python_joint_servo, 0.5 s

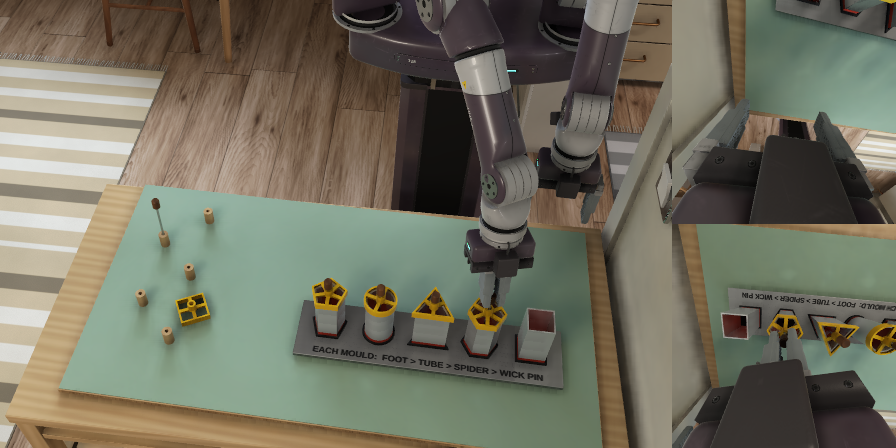R joints -30 55 19 61 -7 34 20, 551 76 1016, 21 5 -98, 26 -97 1, 12. L joints -3 5 58 94 0 23 2, 371 175 1037, 0 0 -100, 0 -100 0, 94. Torso joints 875. Base. Camera 1284 -67 2018, -64 -9 -76, -14 99 0
right.servo_j([-0.521, 0.965, 0.325, 1.057, -0.114, 0.593, 0.344])
right.gripper.move(0.012)
left.servo_j([-0.045, 0.095, 1.004, 1.647, 0.005, 0.393, 0.040])
left.gripper.move(0.094)
torso.move(0.875)
base.move(0.000, 0.000, 0.000)

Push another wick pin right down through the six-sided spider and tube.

right.servo_j([-0.522, 0.996, 0.332, 1.041, -0.119, 0.568, 0.350])
right.gripper.move(0.000)
left.servo_j([-0.045, 0.095, 1.004, 1.647, 0.006, 0.393, 0.039])
